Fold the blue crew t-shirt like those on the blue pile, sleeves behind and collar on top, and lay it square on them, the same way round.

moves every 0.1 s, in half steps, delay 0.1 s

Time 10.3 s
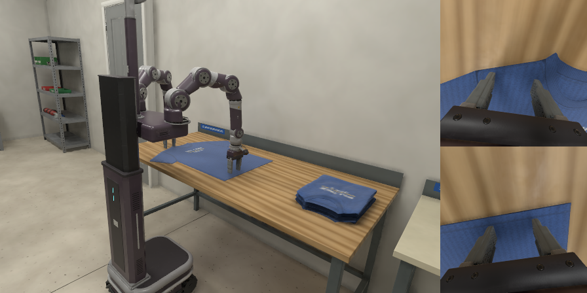C518 R532655615500600499432500427064e517530607 L417655721500600499568500573064e412529706

R498498499
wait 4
R500500497 L498496499
hold
hold
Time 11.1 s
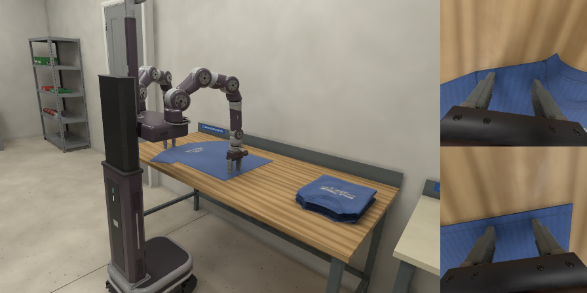C518 R532655614500600500432500427064e517530607 L417655721500600500568500573064e412529706

hold
R501504498 L498504499
R501510498 L500510497
R501512498 L500514497
R500510497 L498512499
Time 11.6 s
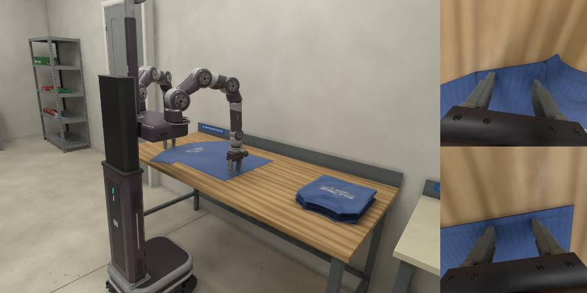C518 R532657614500600500432500427064e517532607 L417656720500600499568500573064e412531706

R500506497 L498506499
R500502497
hold
hold
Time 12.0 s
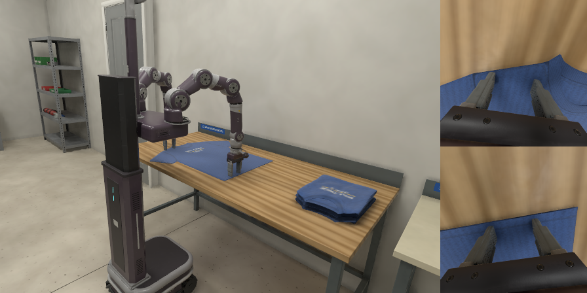C518 R532658614500600500432500427064e518533607 L417658720500600500568500573064e412532707

R498500499 L498502499
R498504499 L498504499
hold
L500500500
hold
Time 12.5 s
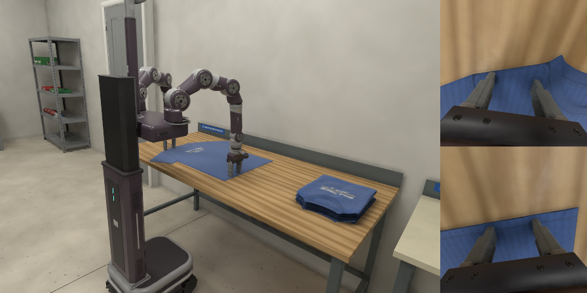C518 R532658614500600500432500427064e518533607 L417659720500600499568500573064e412533707

hold
R498504499 L498500499
R498506499 L498504499
hold
hold
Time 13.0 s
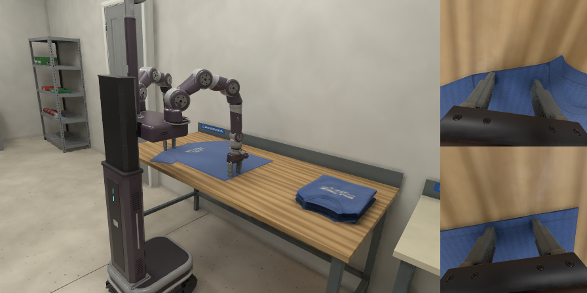C518 R532659614501600500432500427064e518534607 L417659720500600500568500573064e412533707

L498504499
L498506499
hold
hold
